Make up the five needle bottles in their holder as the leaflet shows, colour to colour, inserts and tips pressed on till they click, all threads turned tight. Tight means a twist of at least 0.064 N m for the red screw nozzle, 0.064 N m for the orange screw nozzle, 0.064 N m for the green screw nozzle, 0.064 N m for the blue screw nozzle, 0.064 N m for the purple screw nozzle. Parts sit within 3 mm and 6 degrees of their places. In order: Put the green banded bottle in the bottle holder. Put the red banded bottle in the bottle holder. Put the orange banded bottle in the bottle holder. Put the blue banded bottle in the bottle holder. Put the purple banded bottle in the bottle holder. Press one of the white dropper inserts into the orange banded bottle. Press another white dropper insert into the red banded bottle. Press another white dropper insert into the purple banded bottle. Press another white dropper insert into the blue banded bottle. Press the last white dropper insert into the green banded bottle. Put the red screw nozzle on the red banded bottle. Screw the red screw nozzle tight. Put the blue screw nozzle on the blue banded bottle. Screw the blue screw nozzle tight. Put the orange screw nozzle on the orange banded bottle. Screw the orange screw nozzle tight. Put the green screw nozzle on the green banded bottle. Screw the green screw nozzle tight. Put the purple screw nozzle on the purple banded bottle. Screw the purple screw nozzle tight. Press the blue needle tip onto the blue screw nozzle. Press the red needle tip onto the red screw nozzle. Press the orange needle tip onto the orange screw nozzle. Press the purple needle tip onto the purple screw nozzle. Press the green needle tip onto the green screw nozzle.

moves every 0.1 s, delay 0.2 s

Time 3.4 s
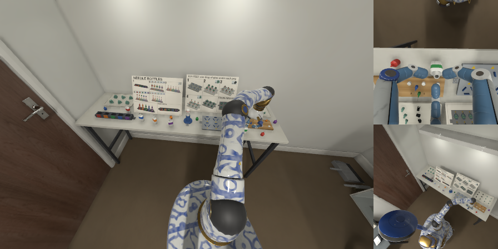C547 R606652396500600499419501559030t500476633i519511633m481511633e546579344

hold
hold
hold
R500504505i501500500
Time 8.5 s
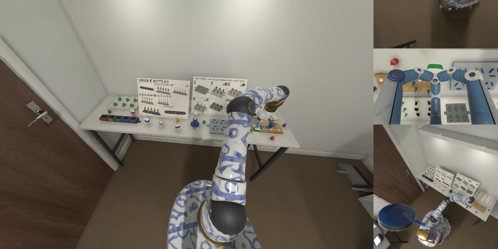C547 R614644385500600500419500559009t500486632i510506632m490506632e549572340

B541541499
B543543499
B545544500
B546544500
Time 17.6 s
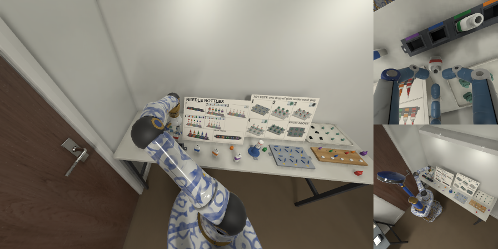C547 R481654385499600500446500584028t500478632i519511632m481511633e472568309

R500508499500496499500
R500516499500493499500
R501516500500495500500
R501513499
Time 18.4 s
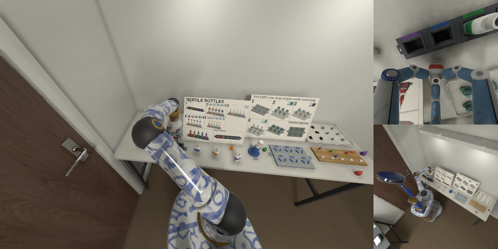C547 R481662385500600500440501580028t500478632i519511632m481511633e471570311

Rt500505500i496498500m504498500
hold
Rt500504500i496498500m504497500
Rt500503500i496498500m504497500
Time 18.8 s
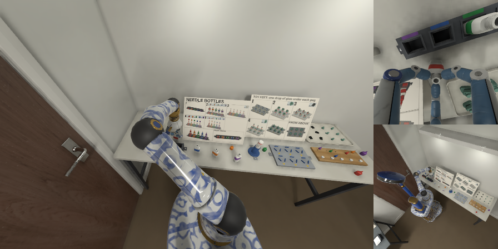C547 R481662385500600500440500580022t500481632i517510633m483510633e470571311

Rt500503500i496498500m504497500
Rt500503500i496497500m505498500
Rt500504500i496497500m505498500
Rt500499500i499499499m501500499
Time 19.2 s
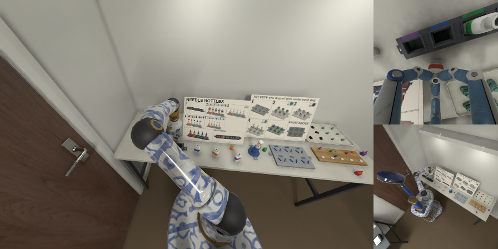C547 R481662385500600500440500580013t500485632i513507633m487507633e470571311

Rt500503497i494497495m505497495
Rt500507495i489494491m510494491
Rt500509494i487493490m513493490
hold
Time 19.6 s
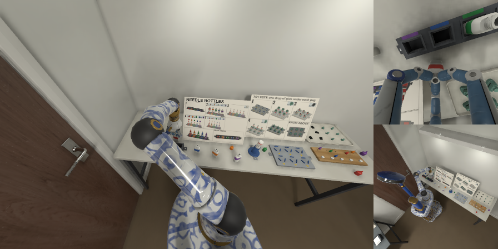C547 R481662385500600500440500580010t500486632i511506632m489506632e470571311

hold
R498494500
R493489500500499500500
R482486499500496500500m512493492
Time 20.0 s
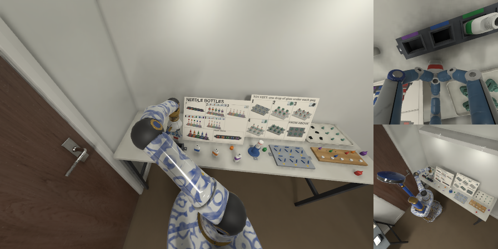C547 R481661385500600500440500580009t500487631i511506632m489506632e470571311

R469484499500494500500
R458483499500493500500e492503491
R451484497500492500500e490507492
R448487496500492501500e491508494
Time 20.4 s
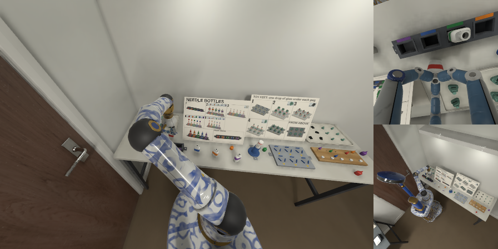C547 R471655385500600500435500576009t500486631i511506632m489506632e470569308

R447489494500492501500
R447492489500492501500
R449495485500492501500
R454498483500492501500
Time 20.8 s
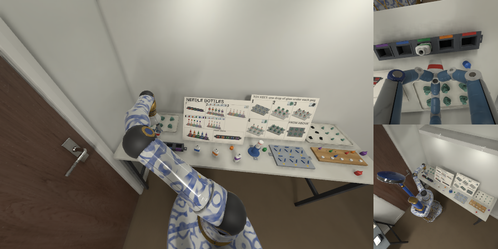C547 R447649382501600500426500567009t500486631i511506632m489506632e466573305

R461501485499493501500e491512495
R472505489499495501500
R483509493500497500500
R493506497
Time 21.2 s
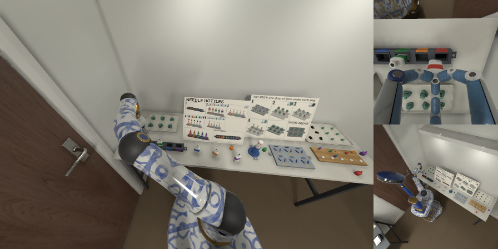C547 R428649376500600500419501558009t500486631i511506632m489506632e462578303

R498501499500499501500
hold
hold
R501507501500500502500
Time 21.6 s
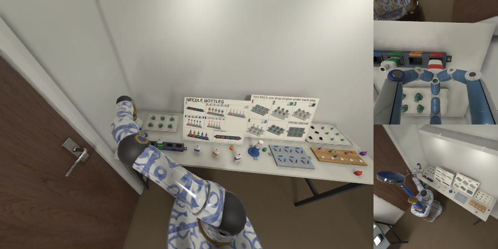C547 R425651374500600500417500556009t500486631i511506632m489506632e460580303

R501514502499499502500
R501516502
R500516501500500501500
R500514499
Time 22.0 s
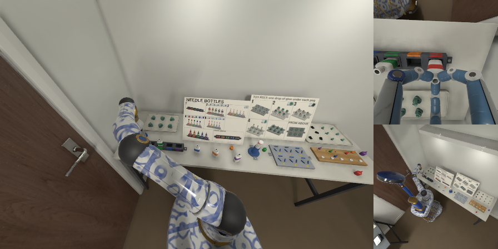C547 R425655375498600499417499556009t500486631i511506632m489506632e460581303

R500510500t500506496i491495494m509495494
R500505500t500502499i497498498m503498498
Rt500499500i501500500m499500500
Rt500498500i501501500m499501500
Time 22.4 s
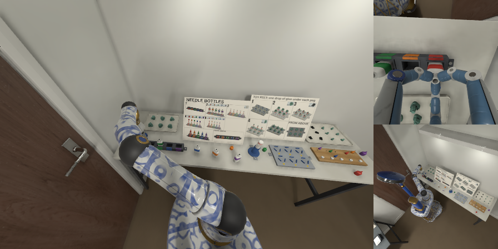C547 R425660375498600499417499556009t500486631i511506632m489506632e460583304

Rt500498500i502501500m498501500
Rt500498500i502501500m498501500
Rt500496500i503502500m496502500
Rt500497500i503502500m496502500
Rm497502500
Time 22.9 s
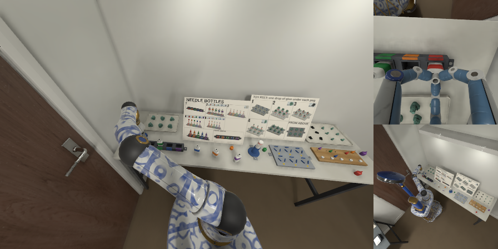C547 R425660375498600499417499556015t500484632i513508632m487507632e460583304

Ri502501500
Rm499501500
Rt500500501
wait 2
R502490500500501500500t500497500i502501500m498502500
R506482499500502500500
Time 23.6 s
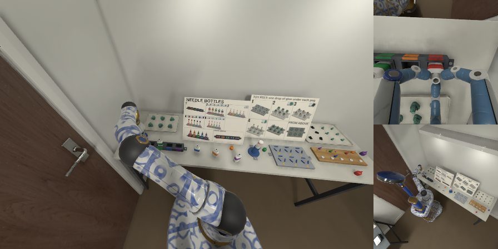C547 R425660375498600499417499556022t500481633i517510632m483509632e460583304

R521481495500504499500e503483488
R536483492500507499500e505476482
R546485490500509499500e508472481
R552488490500509499500e510472483
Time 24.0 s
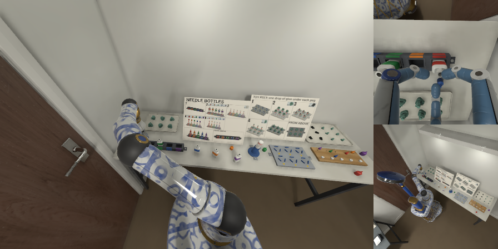C547 R429654374498600499419499559027t500478632i518510632m482511632e461578301

R553492490500510499500e512475486
R553494489500510498500e512479488
R554496490499510498500e512482491
R555498490499510499500e512483495
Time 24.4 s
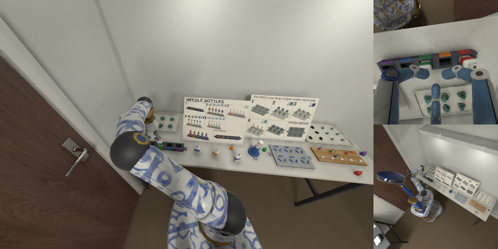C547 R451650370497600500428498570027t500478632i518511632m481511632e465565293

R555499491500510499500e512485497
R554500491500510498500
R554501491500509498500
R555501491500509498500e513490504
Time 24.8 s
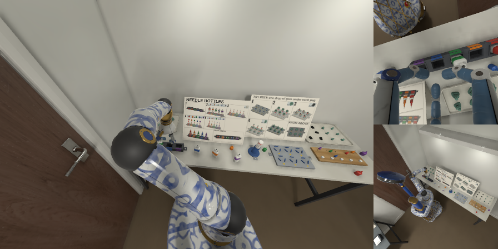C547 R475649365497600500440499580027t500478632i518511632m481511632e471557290

R555501491500510498500e512492506
R554501491500510499500e513492508
R555501491499510499500e513493511
R555501492500510498500e514495514
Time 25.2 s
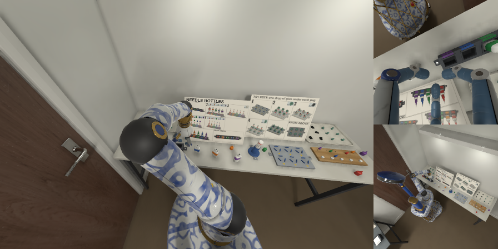C547 R499650361499600500452499588027t500478632i518511632m481511632e478551292

R555501492500510498500e515496516
R554501492500510499500e516497519
R549503494500509499500e516499520
R542505494500508499500e515501519
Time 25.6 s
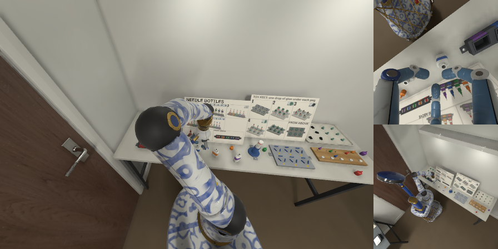C547 R523651356499600500466500594027t500478632i518511632m481511632e485548298

R530507496500506499500
R519508498500504499500
R509506499
hold
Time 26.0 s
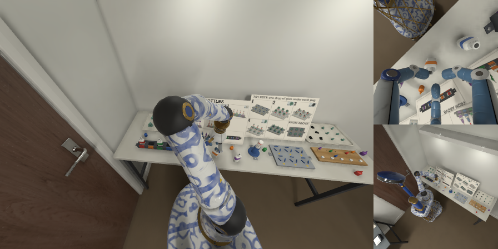C547 R542653354499600500478499598027t500478632i518511632m481511632e493548307

hold
hold
R501508499
R502517498
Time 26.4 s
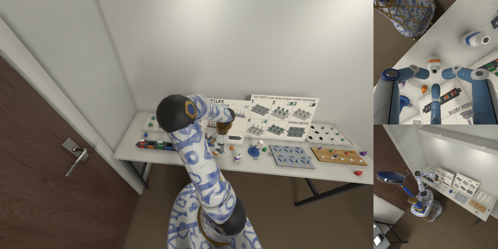C547 R544654353500600500479500598027t500478632i518511632m481511632e493549308

R501518499499500500500
R500514500
R500507500
hold
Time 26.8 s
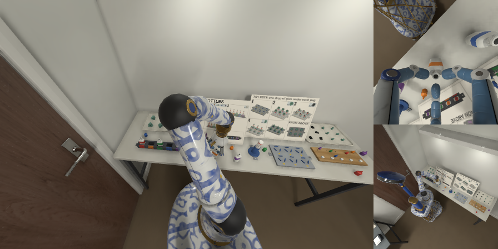C547 R544660353500600500479500598027t500478632i518511632m481511632e494550311

R500500500
Rt500504500i498499500m502499500
Rt500506500i496498500m504497500
hold
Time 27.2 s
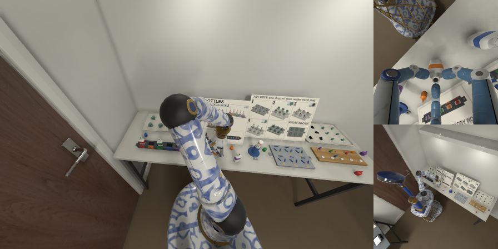C547 R544662353500600499479501598027t500478632i518511632m481511632e494551313

Rt500504500i496498500m504497500
Rt500503500i496498500m504498500
Rt500504500i496498500m504498500
Rt500504500i496498500m504498500
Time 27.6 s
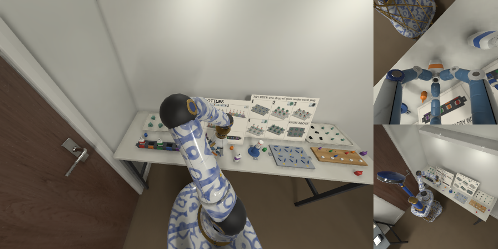C547 R544662353500600500479501598017t500484633i514508632m486508632e494551313

Rt500502500i498499500m502499500
Rt500502498i495497497m505497497
Rt500506495i491494492m509495492
Rt500509493i487492489m513493489
Ri488493490
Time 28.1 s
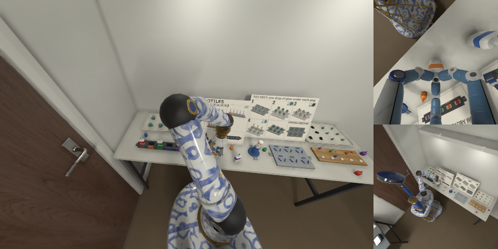C547 R544662353500600500479500598011t500487633i512507633m488507633e494551313

Rm511494492
hold
hold
R498494499
R494489497500499500500
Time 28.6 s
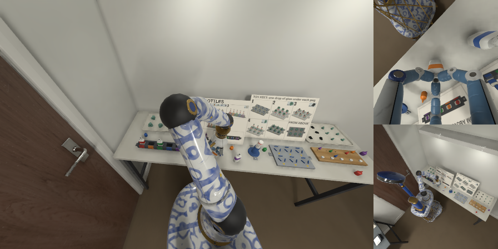C547 R544662353500600500479500598009t500488632i511506632m489506631e494551313

R483486492500497500500e490492478
R472486488500495500500e485490468
R460486486500492500500e484490460
R453486488500491500500e483493457
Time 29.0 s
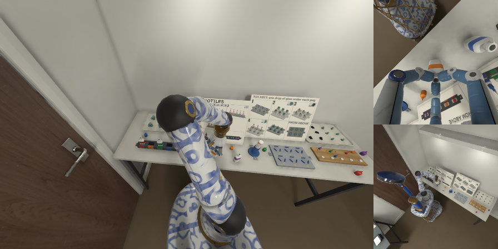C547 R540658351500600500477500597009t500488632i511506632m489506631e492549307

R449487494500492500500e483497461
R447487499500492500500e484501468
R447488504499491500500e485504475
R447488507499491501500e487506482
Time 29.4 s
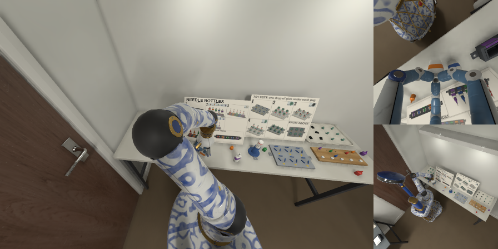C547 R521652347500600500465500594009t500488632i511506632m489506631e484545289

R447488508500491501500e488506486
R447488508500491501500e489507490
R447489509499491501500e490508494
R447489510499491501500e490509497
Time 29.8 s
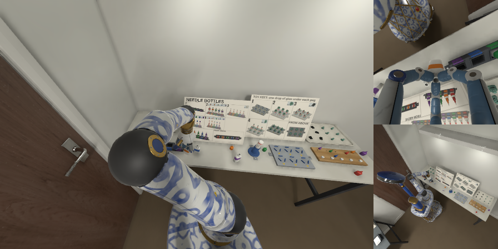C547 R497646349501600500453500588009t500488632i511506632m489506631e477548279

R447489511500491501500e489510501
R448491512500491501500e488512506
R450494517499491502500e487515513
R451498522499491502500
